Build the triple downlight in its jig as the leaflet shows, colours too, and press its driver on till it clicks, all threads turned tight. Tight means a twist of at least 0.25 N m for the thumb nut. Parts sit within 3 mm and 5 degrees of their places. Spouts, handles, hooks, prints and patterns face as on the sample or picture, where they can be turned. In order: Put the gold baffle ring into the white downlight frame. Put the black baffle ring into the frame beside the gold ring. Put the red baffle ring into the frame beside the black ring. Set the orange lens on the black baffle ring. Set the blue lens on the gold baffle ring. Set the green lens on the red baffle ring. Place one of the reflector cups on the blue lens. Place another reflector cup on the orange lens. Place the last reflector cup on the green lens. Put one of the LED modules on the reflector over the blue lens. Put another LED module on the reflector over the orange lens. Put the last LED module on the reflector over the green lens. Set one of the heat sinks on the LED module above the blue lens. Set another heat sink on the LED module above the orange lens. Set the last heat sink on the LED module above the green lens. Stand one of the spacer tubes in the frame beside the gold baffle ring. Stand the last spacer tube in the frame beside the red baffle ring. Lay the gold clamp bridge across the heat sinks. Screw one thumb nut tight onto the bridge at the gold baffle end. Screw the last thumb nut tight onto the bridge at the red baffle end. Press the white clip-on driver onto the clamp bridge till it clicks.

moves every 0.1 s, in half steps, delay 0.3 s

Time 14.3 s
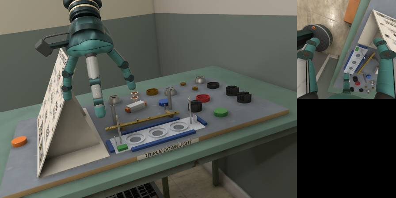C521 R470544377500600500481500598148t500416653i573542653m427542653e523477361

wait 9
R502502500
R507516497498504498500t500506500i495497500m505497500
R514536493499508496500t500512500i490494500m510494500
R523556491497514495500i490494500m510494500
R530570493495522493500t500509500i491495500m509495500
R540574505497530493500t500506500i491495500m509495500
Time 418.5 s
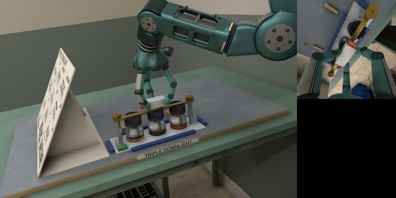C521 R498567420500600499535499406042t500476653i527516653m472516652e564523382

R500506500
Rt500509500i496498500m504498501
Rt500513499i495497499m506497500
Rt500517497i493496499m508495500
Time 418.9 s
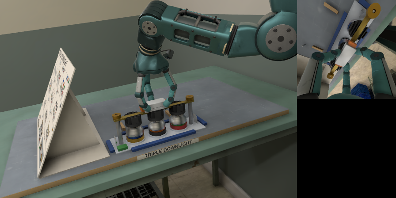C521 R498568420500600499535499406042t500476653i527516653m472516652e564523382

Rt500523494i490495498m510494499
R500506500t500526490i488493497m512493497
R500502500t500529484i486492495m514492494
R500498500
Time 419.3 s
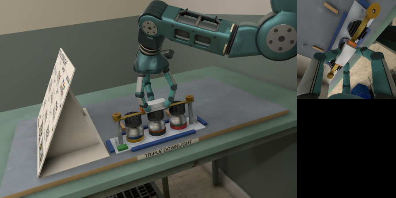C521 R498568420500600499535500406043t500475656i528516653m472516654e564523382

R500496500
hold
hold
R500498500t500504498i498499499m502499499
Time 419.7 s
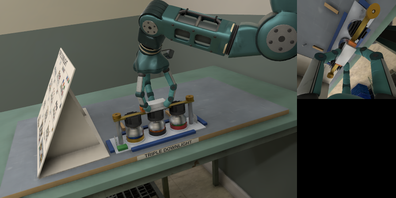C521 R498568420500600499535499406042t500476655i527516654m473516654e565523381

R500500500t500501500i499500500m501500500
Rt500499500i501500500m499500500
hold
Rt500500499i502501500m498501500
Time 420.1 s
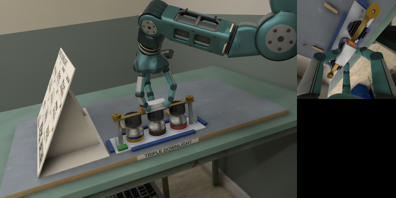C521 R498568420500600499535499406043t500474655i528516654m472516654e564523382

R500498502t500499499i502501500m498501500
R500492502t500495499i505503500m495503500
R500486500t500487498i509505499m491505499
R500476500t500485498i514508498m486508498
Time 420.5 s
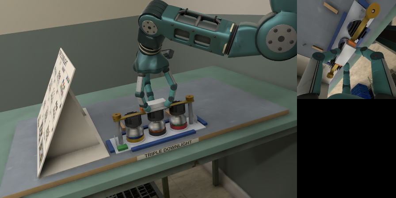C521 R498568420500600499535499406047t500472655i529517654m471517654e564523382

R501464502t500484498i515509498m485509498
R504446507t500487499i512507499m488507499
R509434513i505503500m495503500
R515430522i500500501m500500501
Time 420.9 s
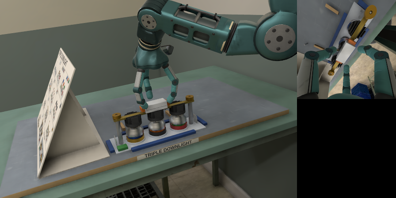C521 R498563420500600499535499406076t500457653i542524653m458524653e563523382

R521436532i497498500m503498500
R523450534
R520464529
R513478522
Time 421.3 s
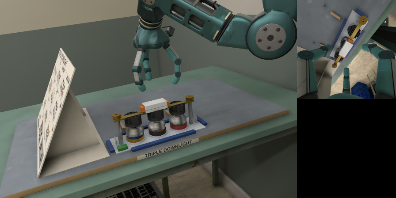C521 R501549425500600499535499406088t500449652i546527653m454527653e560522385

R509486515
R504494507
hold
R502500500
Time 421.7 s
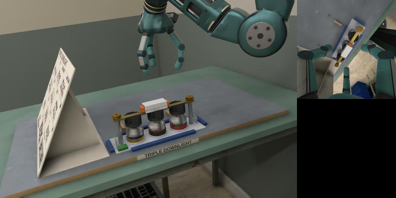C521 R504543429500600499535499406086t500449652i544526652m456526652e558522387

hold
hold
hold
hold
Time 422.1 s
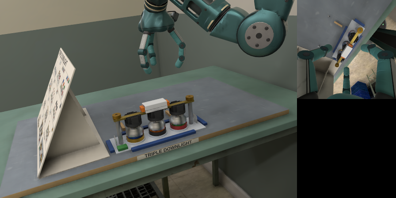C521 R504543430500600499535499406086t500449652i544526652m456526652e558522387

hold
hold
hold
hold
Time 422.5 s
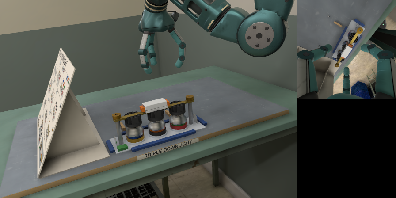C521 R504543430500600499535499406086t500449652i544526652m456526652e558522387

done
